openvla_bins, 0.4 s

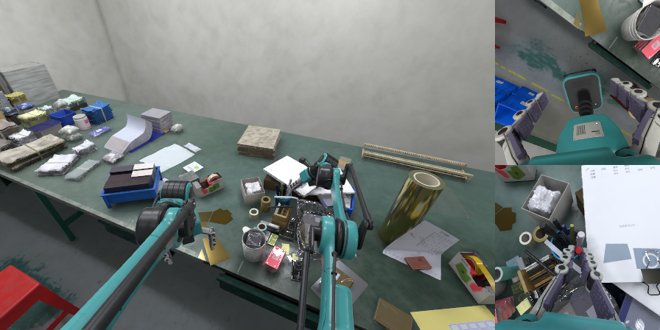R 235 111 1156, -40 47 79, 87 -8 49, 12. L -173 278 709, 0 81 59, 93 -22 30, 116. Camera 922, 0 -81 -59

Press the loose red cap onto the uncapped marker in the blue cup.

128 129 128 128 128 128 65 128 128 128 128 128 128 255
